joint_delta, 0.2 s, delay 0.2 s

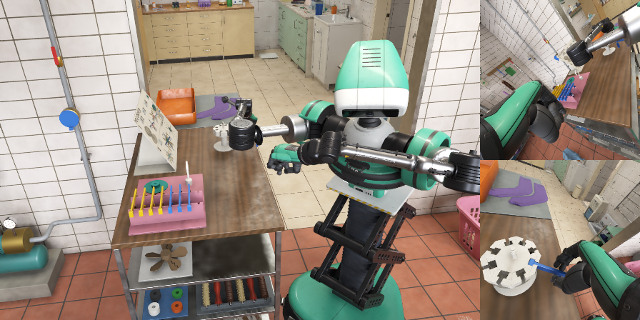R joints 104 21 90 122 -91 -48 24, 0 -668 99, 8 -25 -96, -96 -29 0, 14, tips 15 32 124, 23 61 125, 6 62 125, -10 39 64, -22 40 57. L joints -50 145 82 97 147 -46 -38, 453 -80 305, 0 -36 -93, -2 93 -36, 0, tips 21 -44 80, 17 -48 124, 6 -44 74, -10 -40 66, -22 -39 60. Torso joints 190. Base. Camera 1230 525 907, -62 -61 -49, -69 72 -4

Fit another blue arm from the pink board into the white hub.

R517491424502460450484500t500500500i500500500m500500500r500501502l500500502 Lt500500500i500499500m500501500r500500500l500500500 B500500500
